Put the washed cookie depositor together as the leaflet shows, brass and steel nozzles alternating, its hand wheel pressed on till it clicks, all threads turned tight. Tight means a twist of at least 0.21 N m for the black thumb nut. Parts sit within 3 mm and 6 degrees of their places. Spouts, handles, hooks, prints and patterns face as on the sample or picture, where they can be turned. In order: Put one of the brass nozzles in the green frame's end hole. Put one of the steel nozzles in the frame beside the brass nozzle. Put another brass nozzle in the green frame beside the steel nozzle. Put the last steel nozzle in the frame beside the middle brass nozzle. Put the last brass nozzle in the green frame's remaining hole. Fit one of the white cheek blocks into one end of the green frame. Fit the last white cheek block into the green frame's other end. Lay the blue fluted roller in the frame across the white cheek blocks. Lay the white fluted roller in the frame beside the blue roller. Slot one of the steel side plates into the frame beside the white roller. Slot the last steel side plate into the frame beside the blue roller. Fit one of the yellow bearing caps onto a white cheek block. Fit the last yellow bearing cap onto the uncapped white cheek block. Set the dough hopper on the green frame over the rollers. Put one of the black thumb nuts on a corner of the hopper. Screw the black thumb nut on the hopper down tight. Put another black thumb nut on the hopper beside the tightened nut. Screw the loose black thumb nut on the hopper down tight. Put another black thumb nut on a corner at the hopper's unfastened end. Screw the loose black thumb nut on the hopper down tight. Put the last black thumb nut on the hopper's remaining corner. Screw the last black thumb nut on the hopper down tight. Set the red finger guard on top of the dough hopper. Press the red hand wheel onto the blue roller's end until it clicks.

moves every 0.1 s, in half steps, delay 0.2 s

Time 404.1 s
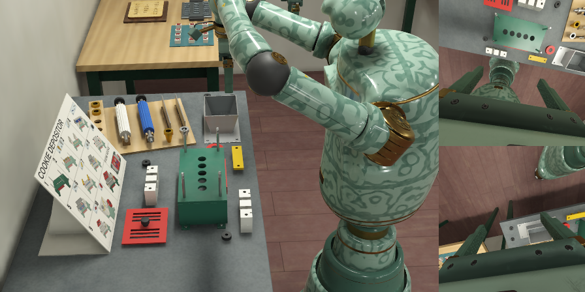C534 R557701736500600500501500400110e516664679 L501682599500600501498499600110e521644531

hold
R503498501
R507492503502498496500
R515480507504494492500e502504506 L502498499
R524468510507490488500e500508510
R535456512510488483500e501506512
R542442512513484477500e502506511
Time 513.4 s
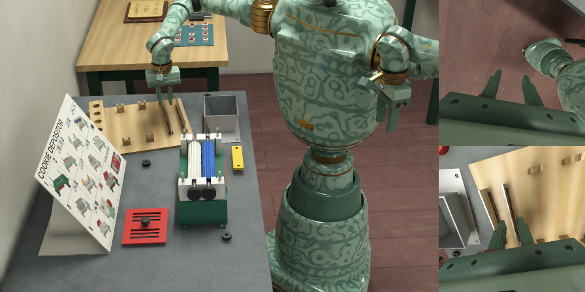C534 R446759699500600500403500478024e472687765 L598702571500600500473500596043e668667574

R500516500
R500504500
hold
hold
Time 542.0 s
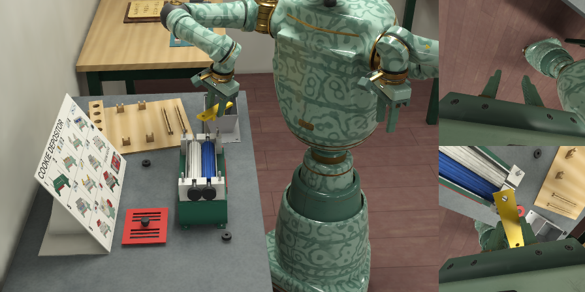C534 R489729636485597518435477572032e461674690 L598702571500600500473500596043e668667574

R462506480501580502500
R465522480500560500500e498536497
R474542486500528500500
R485544493
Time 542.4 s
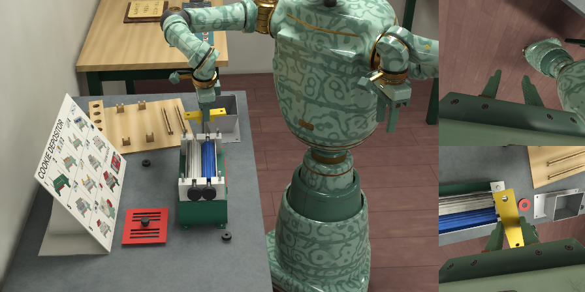C534 R483730633496597524485476596032e460678689 L598702571500600500473500596043e668667574

R495522496
R500504500
hold
hold
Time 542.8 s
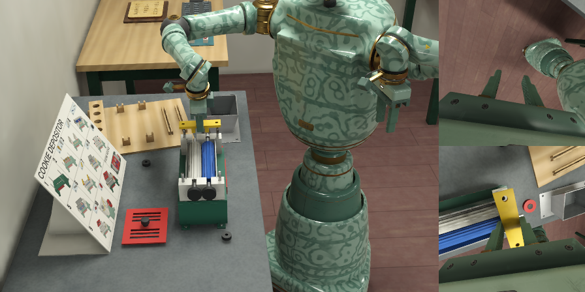C534 R479737631500597524497476597032e460685688 L598702571500600500473501596043e668667574

R501504502498500501500
R503512501
R503514501498500501500
R501514502
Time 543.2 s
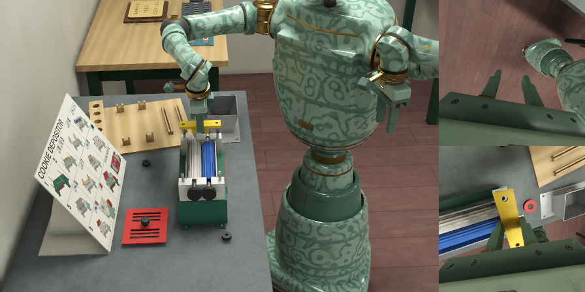C534 R479738631499597524497476597032e460685689 L598702571500600500473500596043e668667574

R500512500
R500512500
R501510502
R501504502
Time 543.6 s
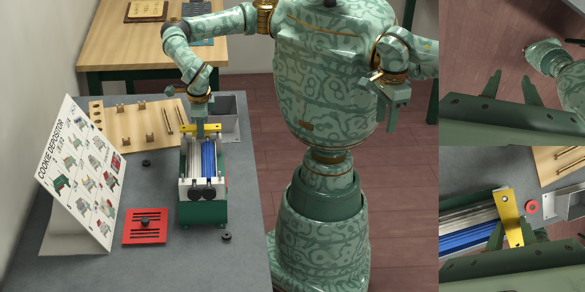C534 R479741631499597523497477597032e460687689 L598702571500600500473500596043e668667574

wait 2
R500500500
hold
R502506499
R503512501
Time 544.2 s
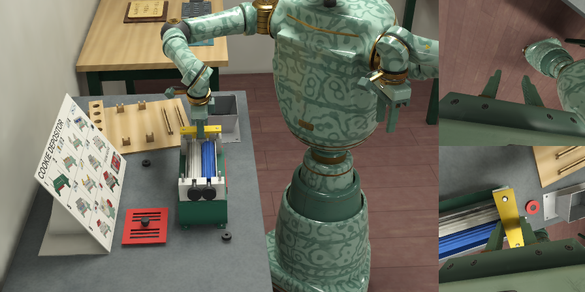C534 R479742631499597523497477597032e460688689 L598702571500600500473500596043e668667574

R501510502
hold
R500500500
R500502500
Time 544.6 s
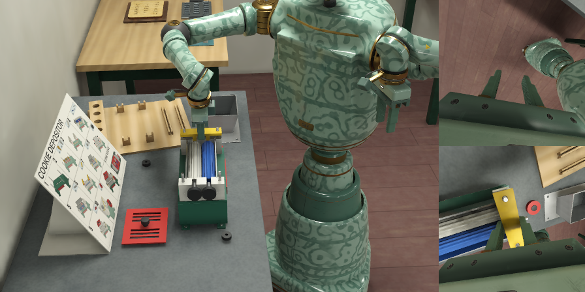C534 R480744631499597523497477597032e460689688 L598702571500600500473500596043e668667574

hold
R499500503
hold
R500500500
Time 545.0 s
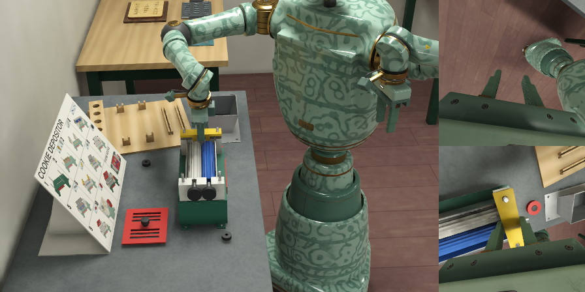C534 R479745631499597523497477597032e460689688 L598702571500600500473500596043e668667574

hold
R501498497
R502498499
R504500502
R502500503
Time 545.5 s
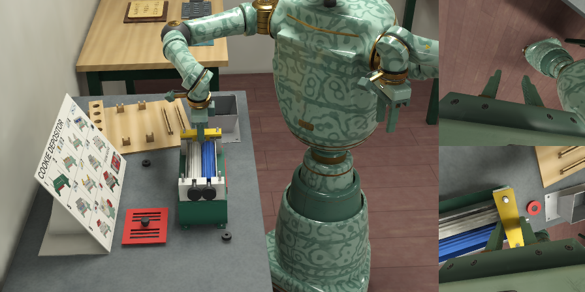C534 R479745631499597523497477597032e460690688 L598702571500600500473500596043e668667574

hold
R499502503
R500504500
hold
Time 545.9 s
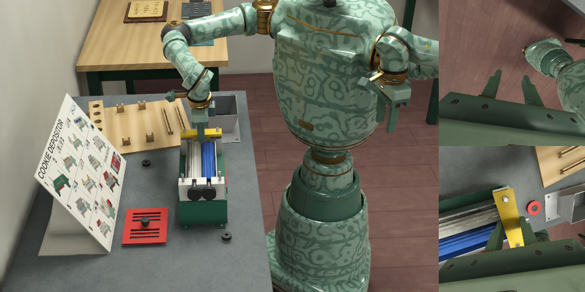C534 R480745631499597523497477597032e460690689 L598702571500600500473500596043e668667574

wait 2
R500508500
R500512500
R500514500
hold
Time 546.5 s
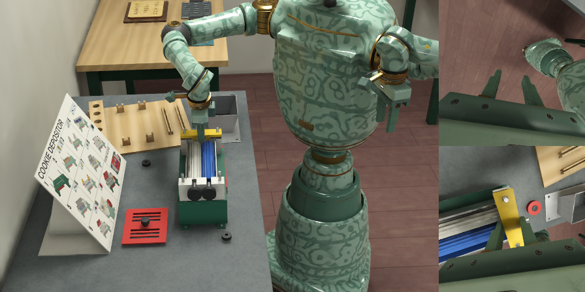C534 R480745631499597523497477597032e460690688 L599702571500600500473500596043e668667574

R500512500502500499500
hold
hold
R498500501
R499488503
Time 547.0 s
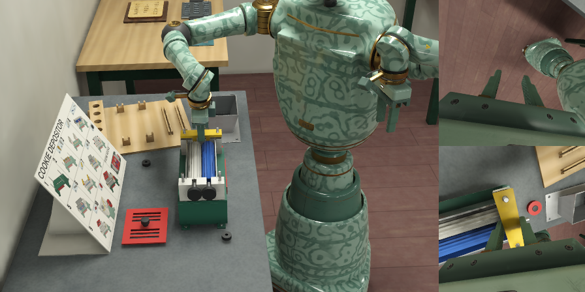C534 R480746631498597523498477597032e460690688 L599702571500600500473500596043e668667574

R500476500
R503468501
R503468501
R501472502
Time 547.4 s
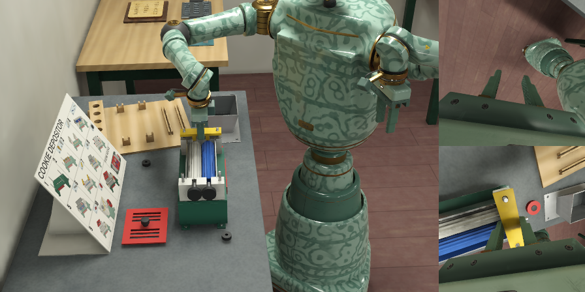C534 R479743631499597523497477597032e460688688 L598702571500600500473500596043e668667574

R500482500
hold
hold
hold
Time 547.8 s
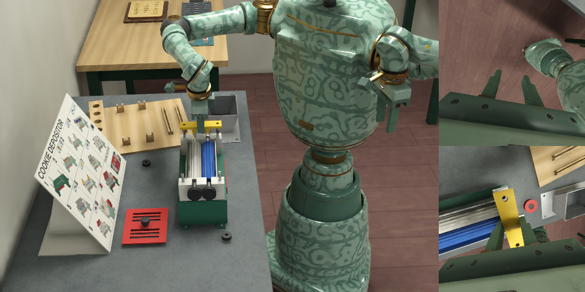C534 R480738631499597523497477597032e460685688 L598702571500600500473500596043e668667574

R499506503
R499512503
R499514503
R498514501
R500514500
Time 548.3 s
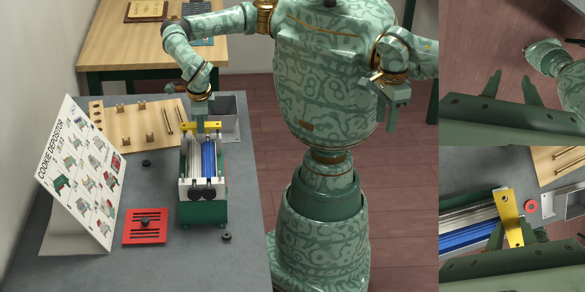C534 R480739631499597523497477597032e460686689 L598702571500600500473500596043e668667574

R501512502
R501506502
hold
hold
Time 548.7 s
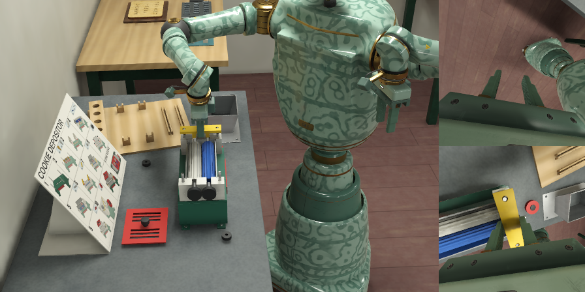C534 R479742631499597523497477597032e460688689 L598702571500600500473500596043e668667574

R500500500
R502502499501500502500
R502506499
R500510500
R501508502
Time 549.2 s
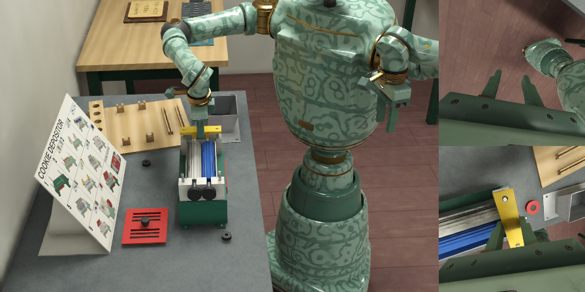C534 R479743631498597523498477597032e460688688 L598702571500600500473500596043e668667574

R501504502
R500502500
R500502500
R501500502
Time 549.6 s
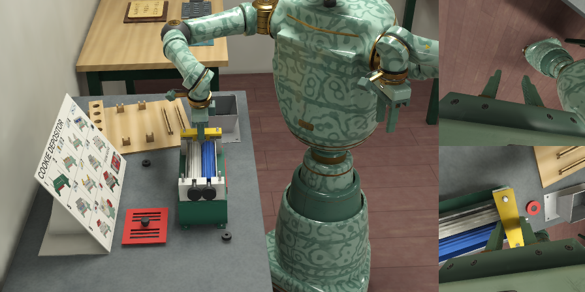C534 R480745631498597524498476597032e460689688 L598702571500600500473500596043e668667574

hold
R499500503
R498500501
R499500498
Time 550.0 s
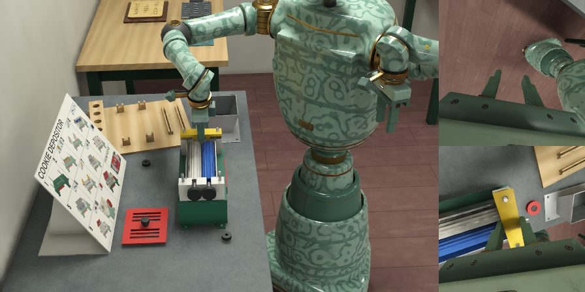C534 R480745631498597523498476597032e460689688 L598702571500600500473500596043e668667574

hold
R502498499
R503498501
R502500503
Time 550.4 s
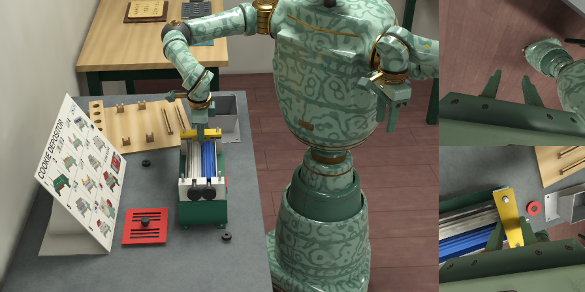C534 R479745631498597524497476597032e460689688 L598702571500600500473500596043e668667574

hold
R499502503
R500504500
hold
hold
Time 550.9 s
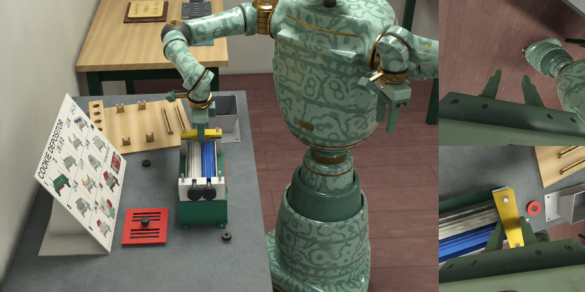C534 R480745631498597523498477597032e460689688 L599702571500600500473500596043e668667574

hold
R500508500
R500514500
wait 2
R500514500
hold
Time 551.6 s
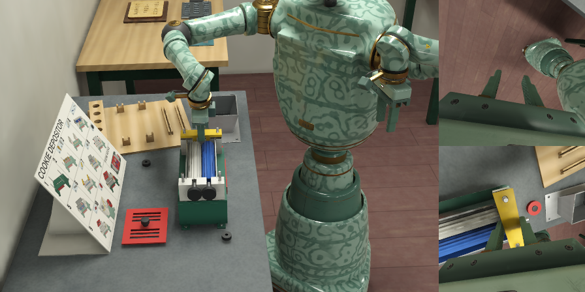C534 R480746631498597523498477597032e460690688 L599702571500600500473501596043e668667574

R498512501500500500500
R500502500
R500490500
R500478500
R501468502
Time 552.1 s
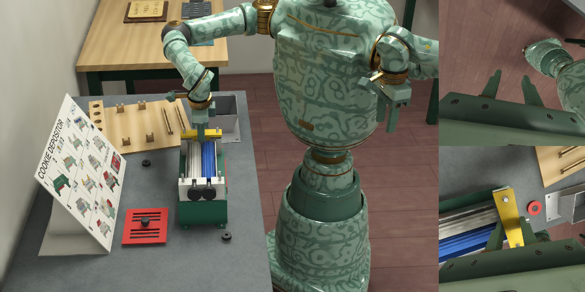C534 R480745631498597523498477597032e460690688 L599702571500600500473500596043e668667574

R501468502
R501472502
R501484502
hold
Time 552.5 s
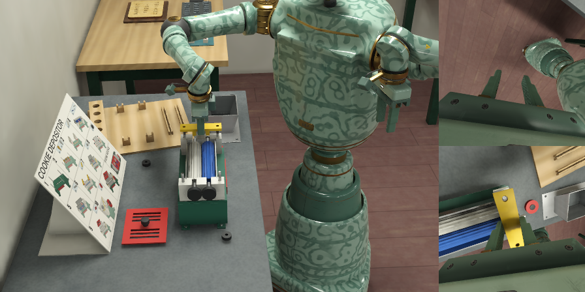C534 R480739631498597523498477597032e460686688 L599702571500600500473501596043e668667574

R500498500
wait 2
R498504501
R498508501
R499510503
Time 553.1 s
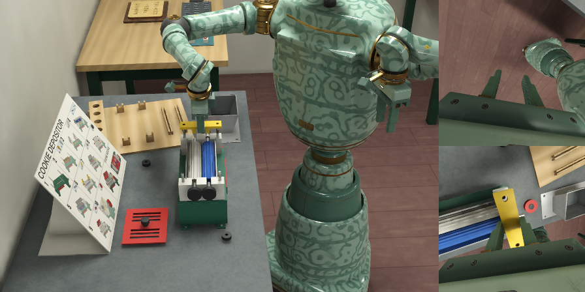C534 R480738631498597523498477597032e460685688 L598702571500600500473500596043e668667574

R501512502
R501512502
R500512500
R500510500
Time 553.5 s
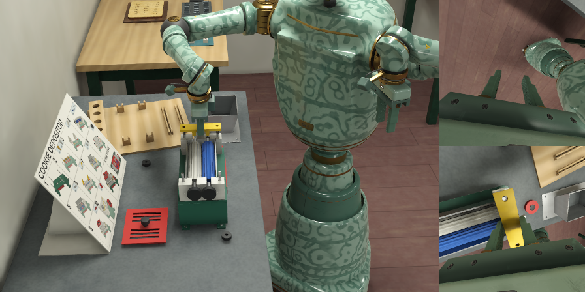C534 R479740631498597523498477597032e460686689 L598702571500600500473500596043e668667574

hold
hold
R501500502
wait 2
R500498500
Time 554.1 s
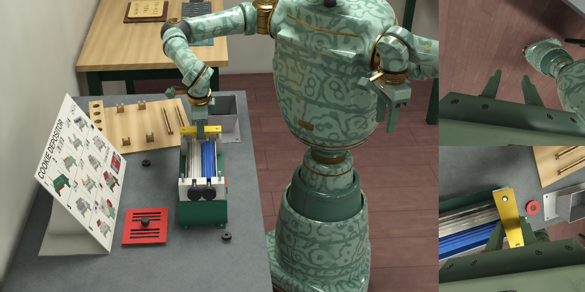C534 R479743631498597523498477597032e460687688 L598702571500600500473500596043e668667574

R502500499
R502506499
R500510500
R501508502
R501504502
R501502502
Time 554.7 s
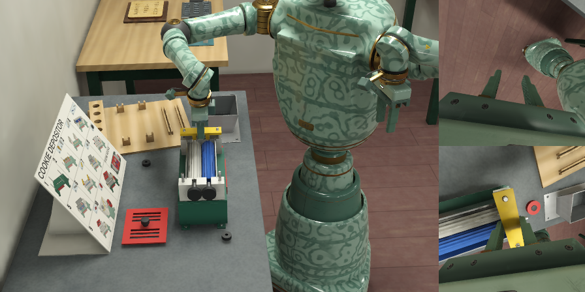C534 R479744631498597523498477597032e460688688 L598702571500600500473500596043e668667574

R500502500
R501502502
hold
R498500501
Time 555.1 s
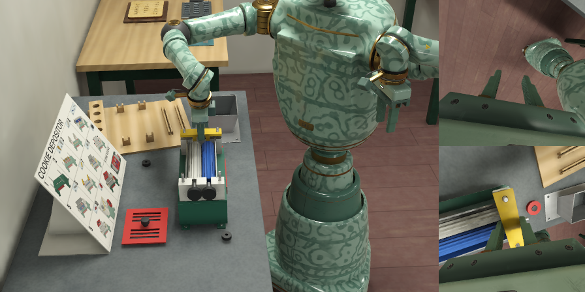C534 R479745631498597523498477597032e460689688 L598702571500600500473500596043e668667574

R497498499
R499498498
R501498497
R502500499
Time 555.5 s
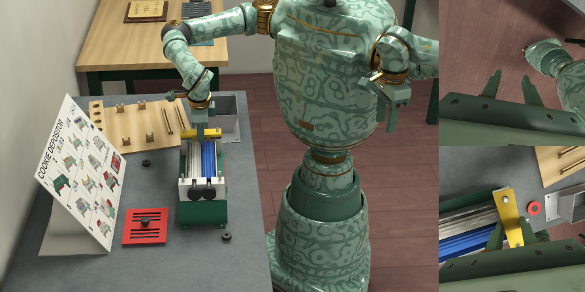C534 R479745631498597523498477597032e460689688 L598702571500600500473500596043e668667574

R503500501
R502500503
hold
R499502503
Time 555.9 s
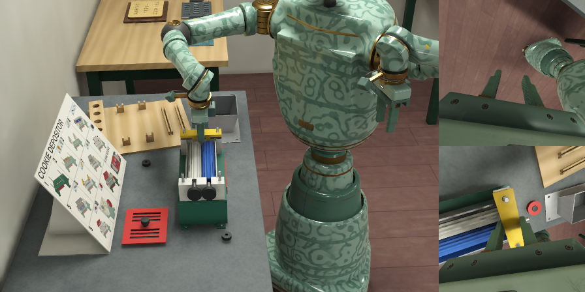C534 R479745631498597523498477597032e460689688 L598702571500600500473500596043e668667574

R500504500
hold
hold
R500508500
R500514500
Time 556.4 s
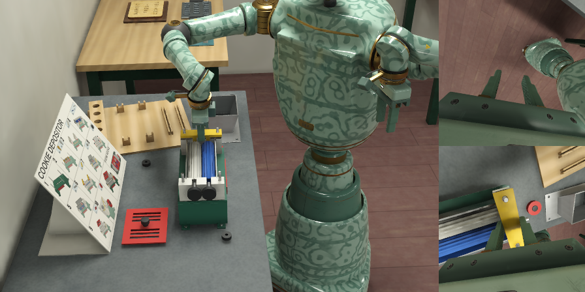C534 R480745631498597523498477597032e460689688 L598702571500600500473500596043e668667574

hold
hold
hold
R498502501
R498490501
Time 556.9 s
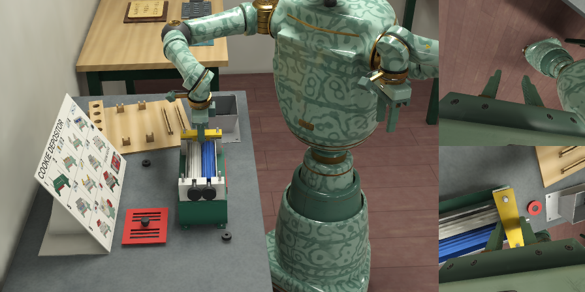C534 R480746631498597522498478597032e460690688 L599702571500600500473500596043e668667574

R500478500
R501468502
R501468502
R500472500
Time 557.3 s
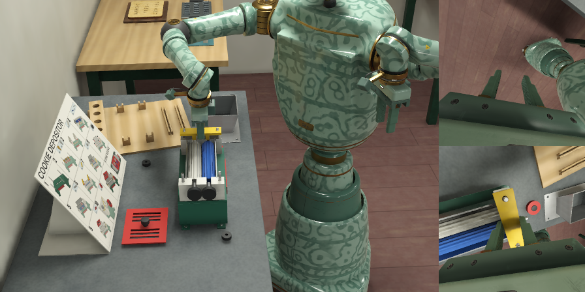C534 R479743631498597523498477597032e460688688 L598702571500600500473500596043e668667574

R500482500
hold
hold
hold
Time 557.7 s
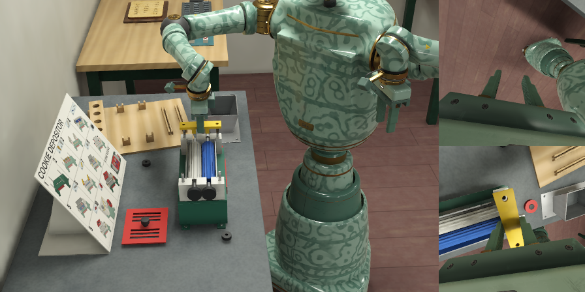C534 R479738631498597523498477597032e460684688 L598702571500600500473500596043e668667574

R501504502
R502510503
R501512502
R498512501
R500512500
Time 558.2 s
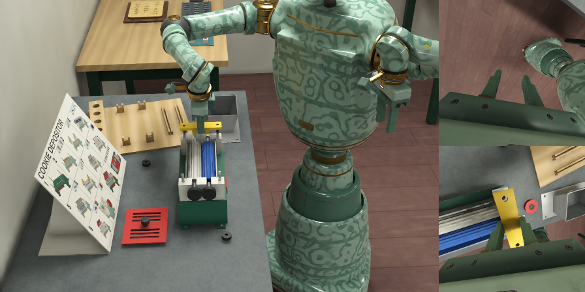C534 R480739631498597523498477597032e460685688 L598702571500600500473500596043e668667574

R501512502
R501510502
hold
hold
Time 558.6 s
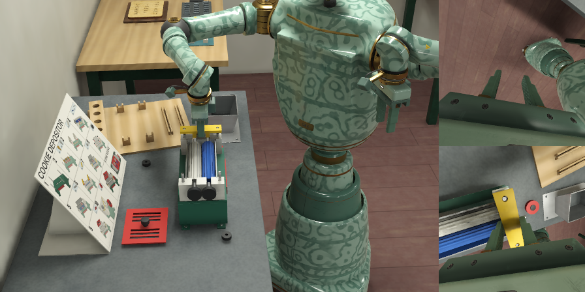C534 R480742631498597523498477597032e460687688 L598702571500600500473500596043e668667574

R500500500
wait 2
R501506502
R503510501501500497500
R502508499
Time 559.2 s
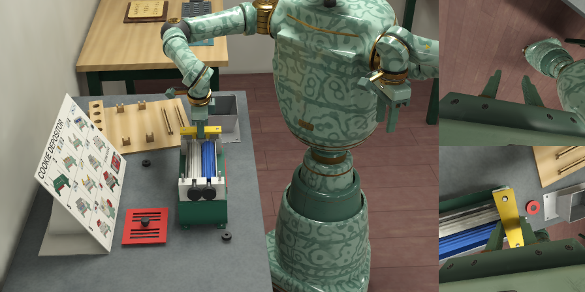C534 R479743631498597523498477597032e460687688 L598702571500600500473500596043e668667574

R500504500500500500500
R500502500
R501502502e501510502
R501502502
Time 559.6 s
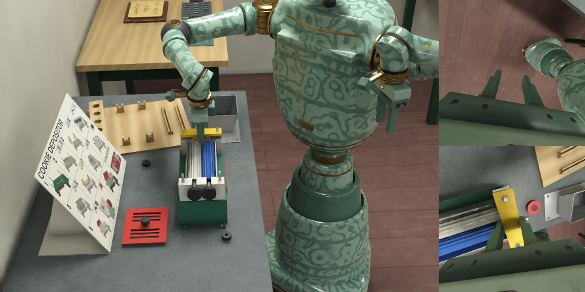C534 R480745631499597523498477597032e460689688 L598702571500600500473500596043e668667574

hold
hold
R498500501
R499500498
hold
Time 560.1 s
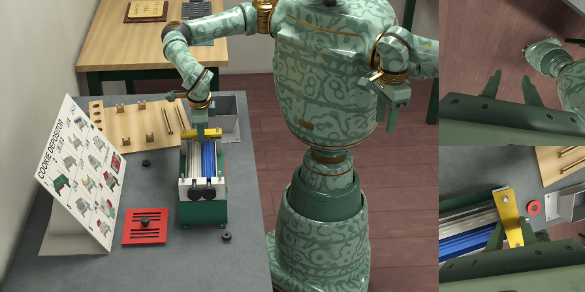C534 R480745631499597523498477597032e460690688 L598702571500600500473500596043e668667574

R503498501
R504498502
hold
R502500503
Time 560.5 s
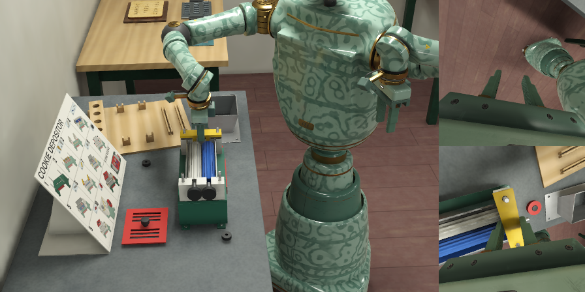C534 R480745631499597523498477597032e460690688 L598702571500600500473500596043e668667574

R501502502
R500504500
hold
hold
